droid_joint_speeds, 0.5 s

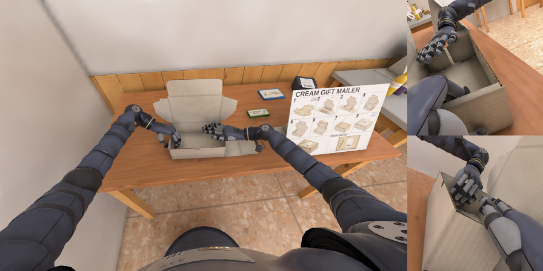R joints 28 39 -39 79 118 -53 -71, 526 -128 793, 3 57 -82, 38 75 54, 27, tips 48 106 73, 26 143 97, 4 154 102, -18 144 97, -41 124 83. L joints 48 18 -39 56 91 -94 -65, 523 90 808, -36 -18 -92, 2 98 -20, 13, tips 14 -32 123, 21 -60 124, 4 -60 124, -12 -60 120, -28 -66 109. Torso joints 663. Base. Head -7 51. Camera 116 -9 1370, 63 -8 -77, -12 -99 0

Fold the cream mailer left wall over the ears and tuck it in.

[0.02, 0.10, 0.01, 0.21, -0.04, 0.04, 0.20, 0.71, 0.002, -0.001, 0.003, 0.000, 0.000, 0.000, 0.000, 0.000, 0.000, 0.000, 0.000, 0.000, 0.000, -0.003, 0.004, -0.02, 0.01, 0.00, 0.02, 0.00, 0.01, 0.00, 1.00, 0.005, -0.013, -0.003, -0.002, -0.001, -0.001, 0.000, -0.003, 0.002, -0.002, 0.004, 0.002, 0.000, 0.002, 0.000, 0.000, 0.000, 0.000, 0.000, 0.00, 0.00]
